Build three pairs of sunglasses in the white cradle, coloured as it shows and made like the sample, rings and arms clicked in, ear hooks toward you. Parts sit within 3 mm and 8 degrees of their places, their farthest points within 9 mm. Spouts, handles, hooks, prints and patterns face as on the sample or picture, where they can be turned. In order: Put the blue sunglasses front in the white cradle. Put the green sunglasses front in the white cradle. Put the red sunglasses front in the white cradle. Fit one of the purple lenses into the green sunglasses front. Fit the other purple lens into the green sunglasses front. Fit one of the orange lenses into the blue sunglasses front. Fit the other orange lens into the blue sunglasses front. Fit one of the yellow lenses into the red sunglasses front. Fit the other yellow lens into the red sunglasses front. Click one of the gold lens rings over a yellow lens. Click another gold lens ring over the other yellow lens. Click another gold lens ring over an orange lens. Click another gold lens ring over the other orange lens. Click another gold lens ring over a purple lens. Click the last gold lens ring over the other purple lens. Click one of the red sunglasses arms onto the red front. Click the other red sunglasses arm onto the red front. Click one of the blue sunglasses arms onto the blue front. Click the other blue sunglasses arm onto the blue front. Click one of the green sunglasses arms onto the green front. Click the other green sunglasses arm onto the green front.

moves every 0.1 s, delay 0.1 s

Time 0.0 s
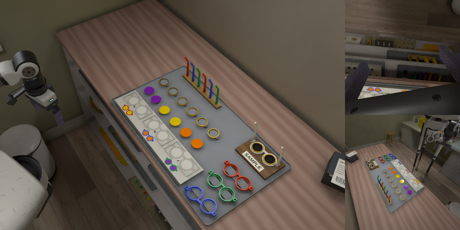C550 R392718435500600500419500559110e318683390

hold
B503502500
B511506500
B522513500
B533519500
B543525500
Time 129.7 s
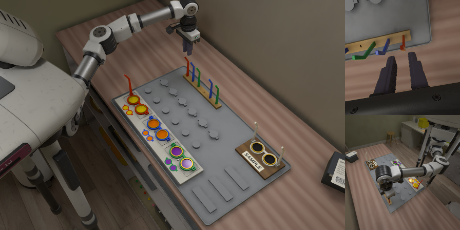C550 R514740547500600499442501582020e432697513

hold
R500500500
hold
R500502500
R500513500
R500526501
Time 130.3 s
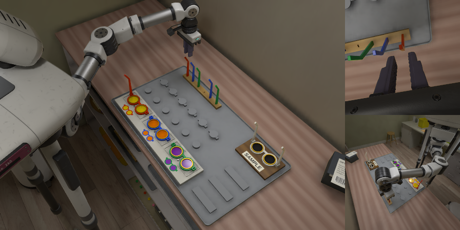C550 R515742547500600500442500582020e433698513

R501532501
R501530501
R500526500
R500523500
R500518500
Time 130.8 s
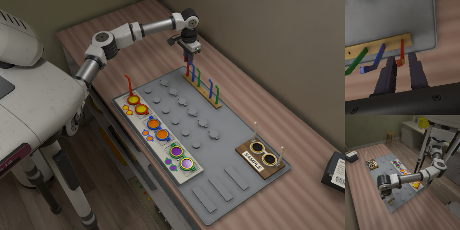C550 R515754548500600500442500582020e432705514

R500513500
R500507500
hold
hold
R500500500500500500480
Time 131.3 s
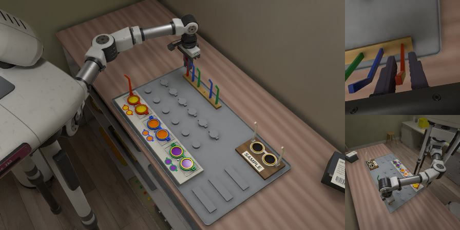C550 R515762548500600500442500582020e432708514

hold
hold
hold
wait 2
R500499500
R500493500
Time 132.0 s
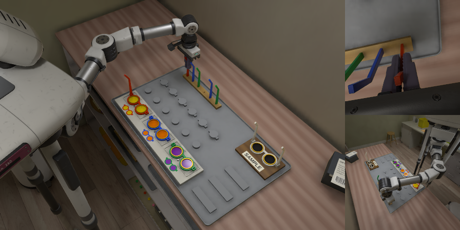C550 R515762548500600500442500582005e432708514

R499486499
R496476495
R491471489
R483476477
R475486466499501500500
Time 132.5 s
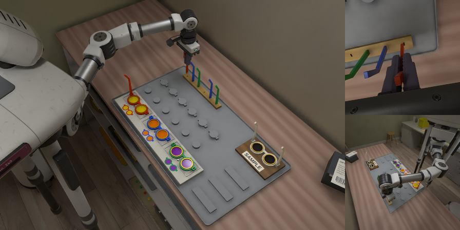C550 R513753546500600500442500582005e429703515

R468495459
R466499455
R465500452
R464500452
R464500452
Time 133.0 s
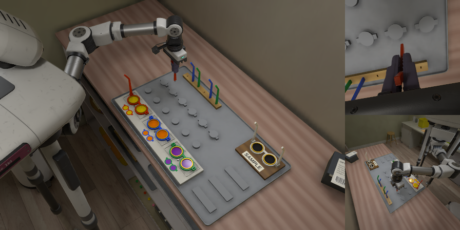C550 R498750525500600500443500582005e409701518

R464500452
R465500452
R465500452
R467500455
R470501459
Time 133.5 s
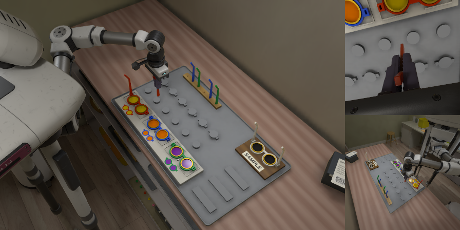C550 R480750501500600500443500582005e392699516

R477505469
R485510479
R493513490
R498512496
R500508499
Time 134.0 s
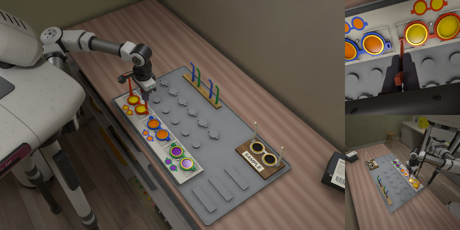C550 R470753487500600500443500582005e384700515

R500503500
hold
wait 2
R501501500
R501502500
R500503500
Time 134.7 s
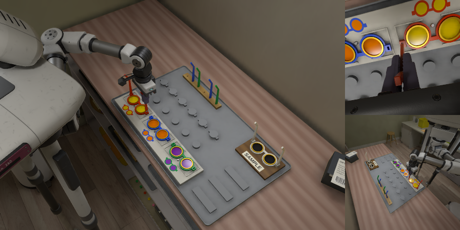C550 R470755487500600500443500582005e384701515

R500503500
R500503500
R500504500
R500504500
hold
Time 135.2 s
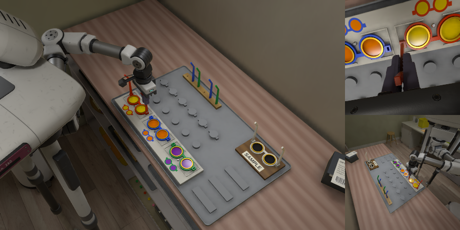C550 R470756487500600500443500582005e385702516

hold
R500500500
hold
R500501500
R500507500
R500513500
R500516500
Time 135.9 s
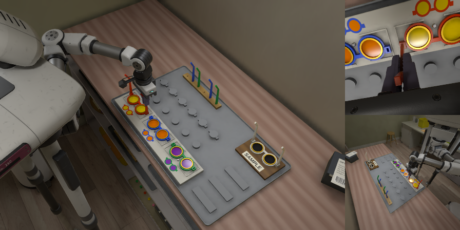C550 R470758487500600500443500582005e385703516

R500519500
R500520500
hold
hold
R500510501e499508500
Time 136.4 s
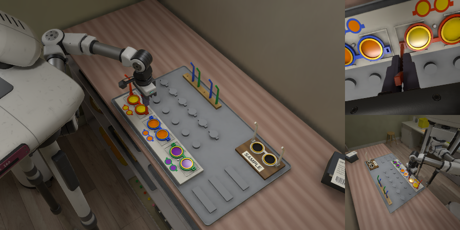C550 R470758487500600501443499582005e385703516

R500502501499500500510e498505500
R500501500499500500508
R500501500
hold
hold
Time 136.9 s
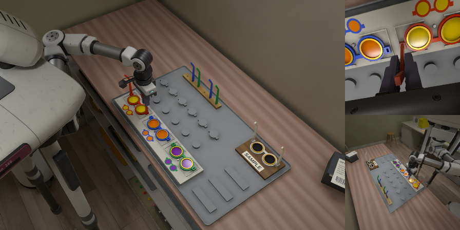C550 R470758487499600500443500582015e385704516

hold
R500498500
R500494500
R500487500
R502474502
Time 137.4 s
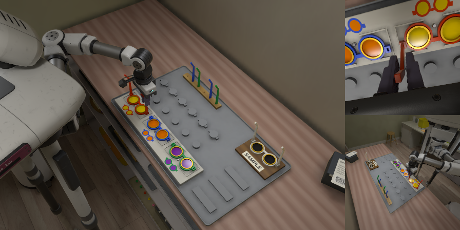C550 R470757487500600499443500582013e385703516

R507463505
R516461512
R525467520500500500507
R533479529
R538489536
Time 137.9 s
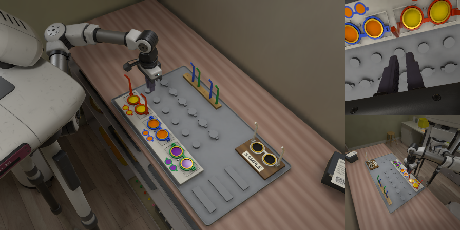C550 R477740493500600499443500582013e390695515

R540497539
R540500540
R539502541
R538502542
R538501543
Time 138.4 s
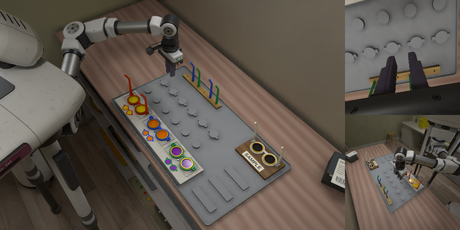C550 R497738513499600499443501582020e407695517

R538501542
R538501541
R536502539
R530505533
R522508525
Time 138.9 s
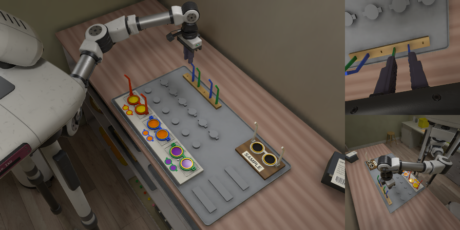C550 R516738533500600498443501582020e428696514

R513510515
R506510507
R502508502
R500503501501500500500
hold
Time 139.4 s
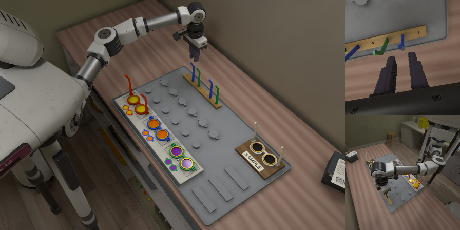C550 R521742539500600499443501582020e437698511

R500500500
hold
hold
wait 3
R500514499
R500527499
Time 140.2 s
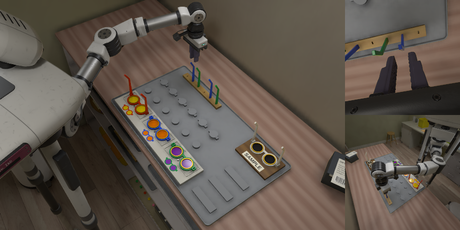C550 R521742539500600500443500582020e437698511

R500533500
R501529501
R501526500
R500523500
R500518500
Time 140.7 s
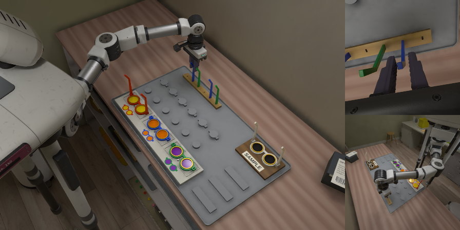C550 R521757539500600500443500582020e436705513

R500513500
R500507499
hold
hold
R500500501500500500480
hold
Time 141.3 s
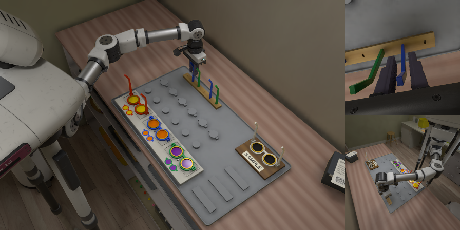C550 R521762539500600500443500582020e435708513

R500500500
hold
hold
hold
R500499500
R500493500
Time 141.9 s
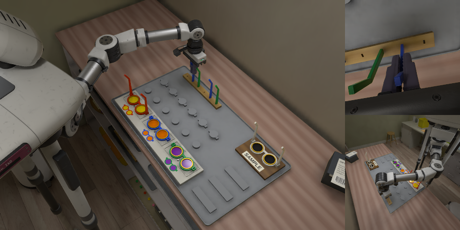C550 R521762539500600500443500582005e435708513

R500486499
R497476495
R491471489
R482476478
R475486468
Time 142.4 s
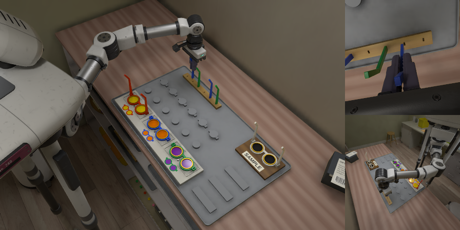C550 R520753537500600500443500582005e433703513

R469495459
R466498455
R465500453
R465500453
R465500453
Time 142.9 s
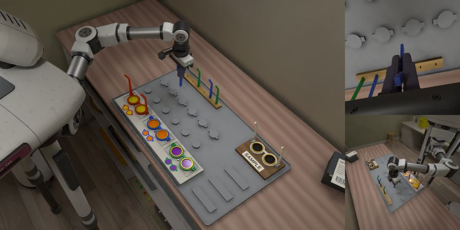C550 R504749517500600501443500582005e415700517

R464500453499501500500
R464501453
R464500454
R465500457
R467501462
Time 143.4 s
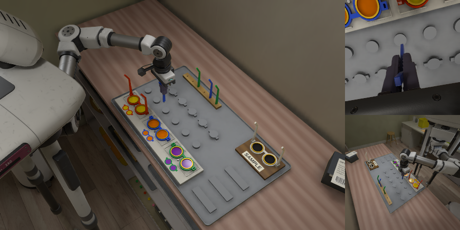C550 R486750493500600501444500583005e400699517

R474506473
R482510483
R491513492
R497512497
R499508500
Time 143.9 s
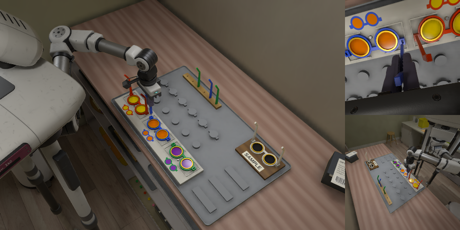C550 R475753481500600500444500583005e393700517

hold
R500500500
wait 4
R500499501
hold
hold
